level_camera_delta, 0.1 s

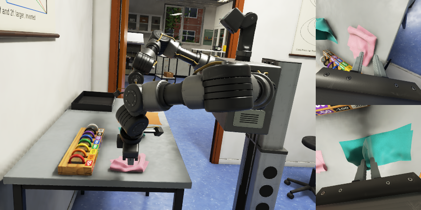R -83 382 1134, 0 100 1, -17 -1 99, 12. L -58 394 795, -2 84 55, 5 55 -84, 27. Base. Camera 464, 2 25 97, 100 -9 0

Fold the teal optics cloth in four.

R499496504500500500494 L500500500
